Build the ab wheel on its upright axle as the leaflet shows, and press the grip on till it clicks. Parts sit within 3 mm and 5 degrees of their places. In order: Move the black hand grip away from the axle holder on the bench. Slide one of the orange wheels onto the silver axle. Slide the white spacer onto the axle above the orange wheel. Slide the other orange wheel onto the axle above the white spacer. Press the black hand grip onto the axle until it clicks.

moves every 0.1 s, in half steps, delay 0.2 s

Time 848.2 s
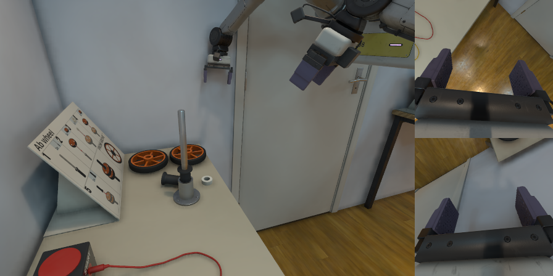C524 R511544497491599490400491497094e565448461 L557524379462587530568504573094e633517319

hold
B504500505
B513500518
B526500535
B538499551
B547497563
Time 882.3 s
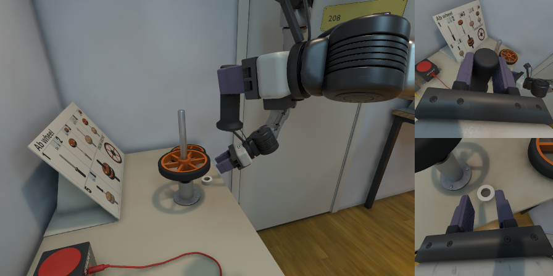C524 R509603418414550497496500600036e585558489 L509516343428519567568500573033e623516322

R470530500
R469530498
R467532500
R468530497
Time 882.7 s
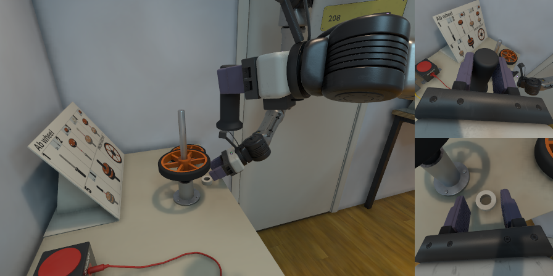C524 R502609418413550497496500600055e580558486 L509516343428519567568500573033e623516322

R480520499
hold
hold
hold
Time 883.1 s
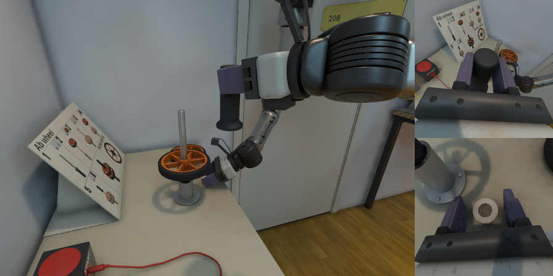C524 R495615417413550497496500600058e574557482 L509516343428519567568500573033e623516322

hold
hold
hold
R499498499
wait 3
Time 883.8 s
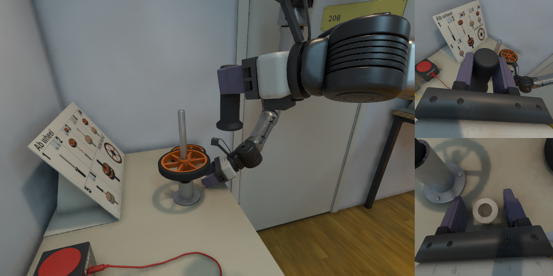C524 R496615418414550497496500600058e574557482 L509516343428519567568500573033e623516322

R500500500500500500460
R500500500500500500460
R500500500500500500460
R500500500500500500460
R500500500500500500460
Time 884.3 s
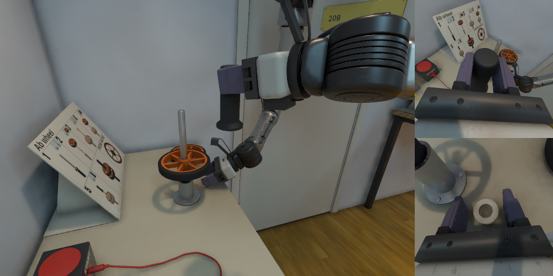C524 R495615417414550497496500600057e574557482 L509516343428519567568500573033e623516322

R500500500500500500490
R503496500500500500490
R521468500499498499490
R542438502499494499500
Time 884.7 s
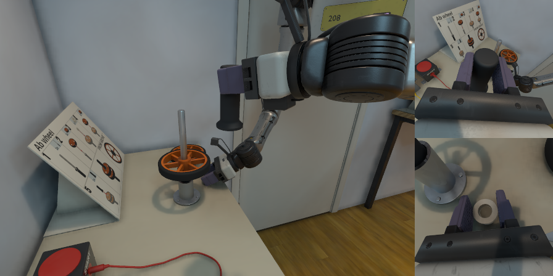C524 R495615417414550497496500600039e574557482 L509516343428519567568500573033e623516322

R557416503500488500500
R555404501500484500500
R540392496500482500500
R523386490500482500500
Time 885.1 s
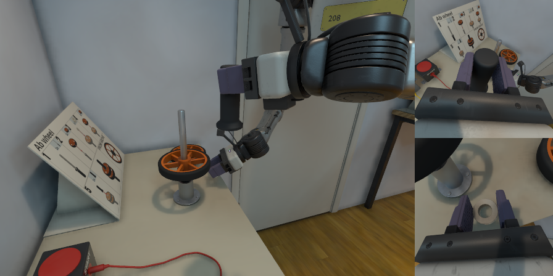C524 R501606417414551494493500600039e581558489 L509516343428519567568500573033e623516322

R504382486500482500500
R492382483500482500500
R483384481500482500500
R476388476500482500500e449498492
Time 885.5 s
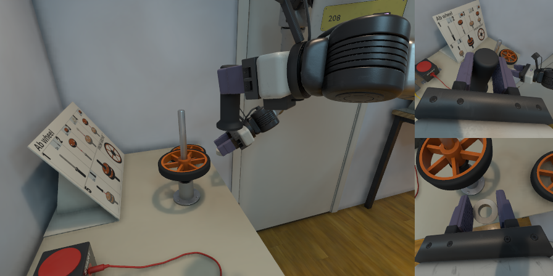C524 R509582416416551482479500598039e583557498 L510516343428519567568500573033e623516322

R467390473500482500500e439496483
R460392468499482501500e428494474
R451396466499482501500e417490468
R442404463499482501500e410484460
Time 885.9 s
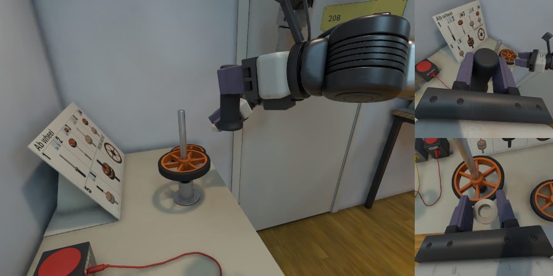C524 R504558412419552472467500594039e573556497 L509516343428519567568500573033e623516322

R430418456501482501500e406476459
R423436451500482503500e410470457
R423466454499484501500e427472467
R435492461499486501500e446478479
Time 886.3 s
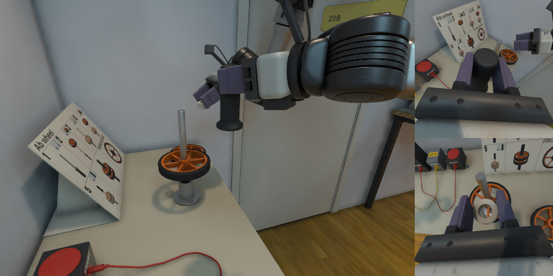C524 R493539404423551461455500589039e555553489 L509516343428519567568500573033e623516322

R463504477
hold
R500502500
hold
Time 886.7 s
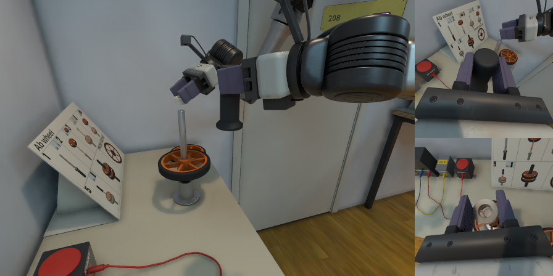C524 R480534396427550454447500585039e543548484 L509516343428519567568500573033e623516322

R499504501
R500514500
R501524501
R501530501
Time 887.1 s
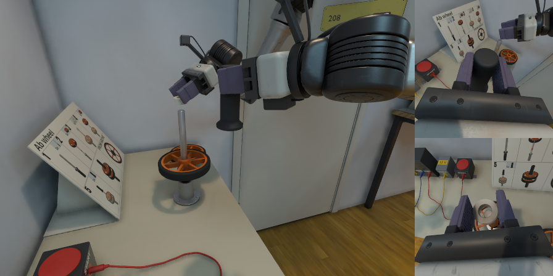C524 R479535396427550454447500585039e543548484 L509516343428519567568500573033e623516322

R500532500
R500534500
R500542500e517508506
R500562500e524510508
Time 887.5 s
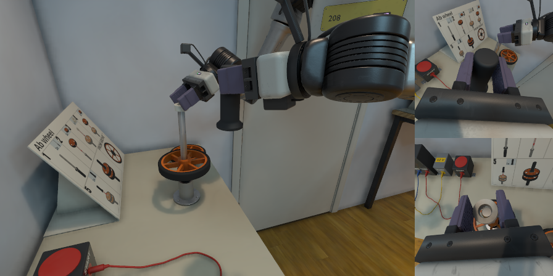C524 R480540396427550454447500585039e544549486 L509516343428519567568500573033e623516322

R500582500e529512509
R503596500e532512509
R503602500e531512504
R501598501e527510500
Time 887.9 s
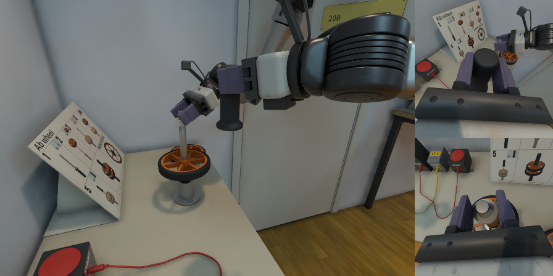C524 R479550396427550454447500585039e549551488 L509516343428519567568500573033e623516322

R500586500e523508495
R500566500e517504495
R500544500e512502495
R500522500e506502497
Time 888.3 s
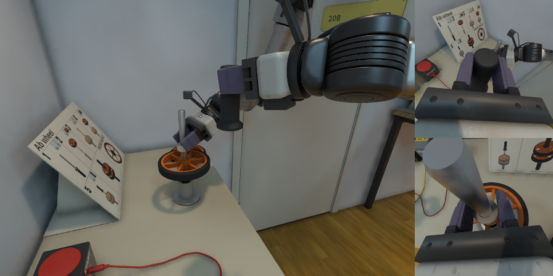C524 R479572396426550454447500585039e554553488 L509516343428519567568500573033e623516322

Re501502499
hold
hold
R501502501500500497511
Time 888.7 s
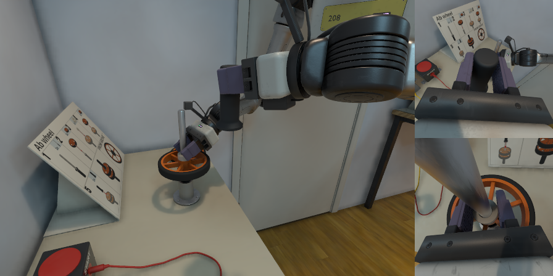C524 R479578396426550454447500585039e556554487 L509516343428519567568500573033e623516322

hold
R501502499500500500500
hold
hold
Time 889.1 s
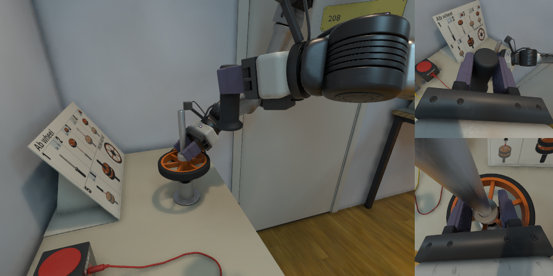C524 R480578396427551454447500585048e556554487 L509516343428519567568500573033e623516322

R499500501
R510492508
R527482518
R541474527500502497500
R545474535500506494500
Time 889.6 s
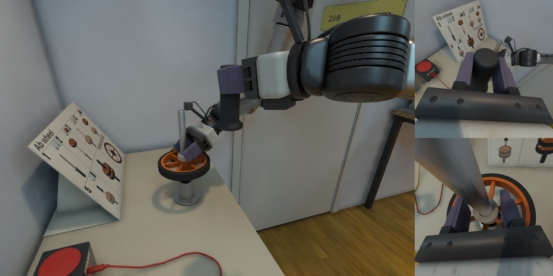C524 R480578396427550454447500585050e556554488 L509516343428519567568500573033e623516322

R542478543500514492500e547508522
R538486557499524487500
R533496570501532483500
R523504579501534483500
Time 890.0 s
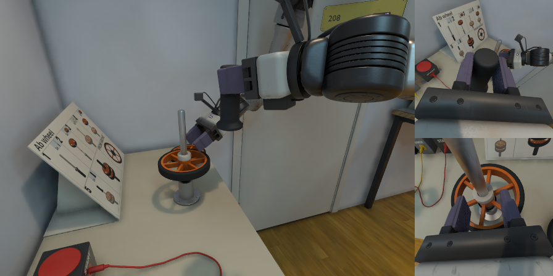C524 R489572403426553457451502587050e563555494 L509516343428519567568500573033e623516322

R512510581501536483500
R504516582501536486500
R500522581501536486500e542504505
R498526581502536487500
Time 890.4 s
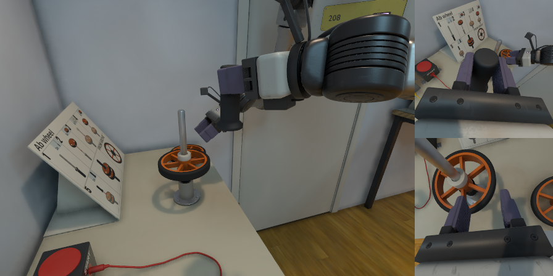C524 R494572417425560472469506595050e573556498 L509516343428519567568500573033e623516322

R493528579502538487500
R491528579502538490500
R491530579502538490500
R491532579503538492500
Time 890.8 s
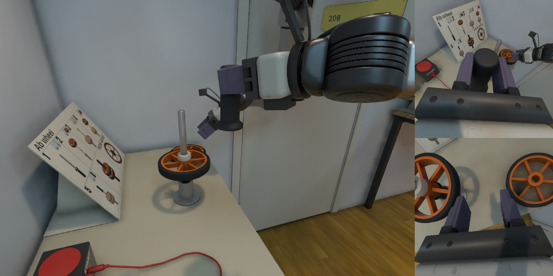C524 R494577433427568491495507600050e580557499 L510516343428519567568500573033e623516322

R489532577502538493500
R488530576502538496500e513502488
R489532575503538494500e512502486
R492532575504538496500e506502486
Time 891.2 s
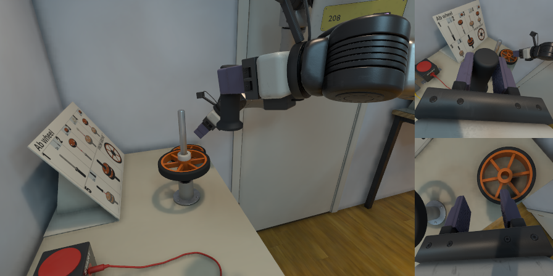C524 R491584451433573514525505597050e584557499 L509516343428519567568500573033e623516322

R489532575504538499500
R489532575506538500500
R491530570506534500500
R493526561506530500500
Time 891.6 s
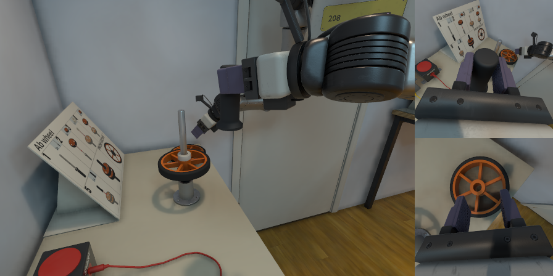C524 R489590467441574532550503586050e585557497 L509516343428519567568500573033e623516322

R495518542503522500500
hold
hold
hold
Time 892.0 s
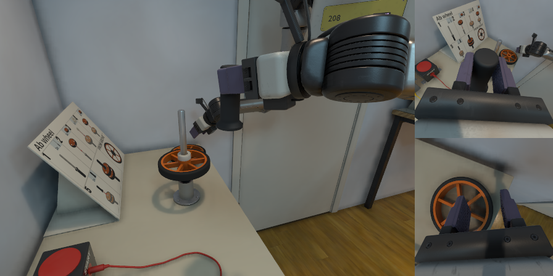C524 R488596478448572546566500575050e584557495 L509516343428519567568500573033e623516322

R500500500
R500502500500500500482
R500516500
R500532500
R501542499
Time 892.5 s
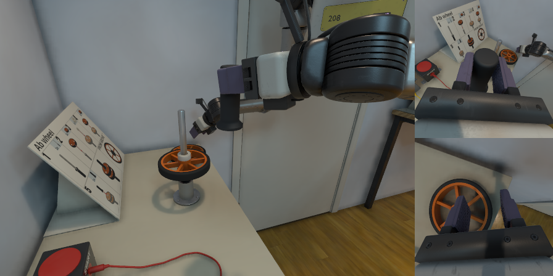C524 R488596480449572547568500573050e584557495 L509516343428519567568500573033e623516322

R501544499501500501500
R500542497
R499542499
R500540500
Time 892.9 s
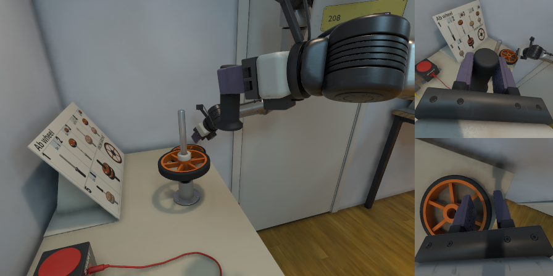C524 R488604480449572547568500573032e583557495 L509516343428519567568500573033e623516322

R500538500
R500524500
R500510500
hold
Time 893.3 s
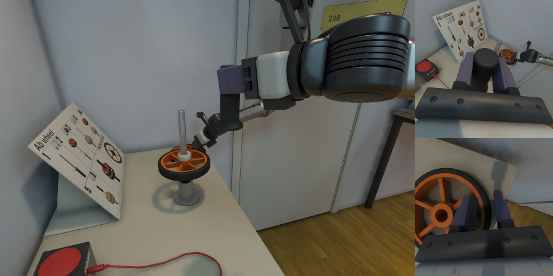C524 R488612479449572548568500573032e581557493 L509516343428519567568500573033e623516322

hold
R500500500500500500468
hold
hold
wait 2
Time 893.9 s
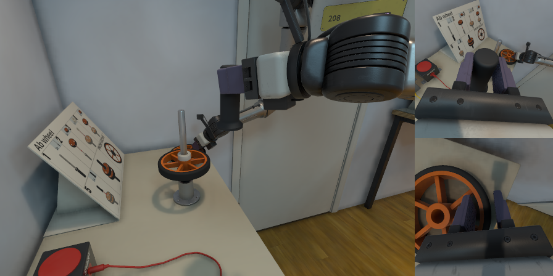C524 R488613479449572548568500573032e581557493 L509516343428519567568500573033e623516322

hold
R499478499499496499500
R499440496497490497500e515498513
R495406488497482497500e516498523
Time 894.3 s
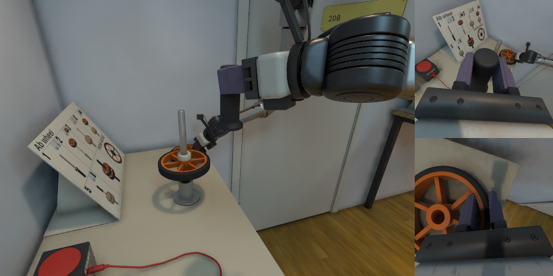C524 R488614479449572548568500573018e581557493 L509516343428519567568500573033e623516322

R488390478497476497500e504496526
R480388466499470496500e487496525
R474388456497468497500
R468390450497468497500
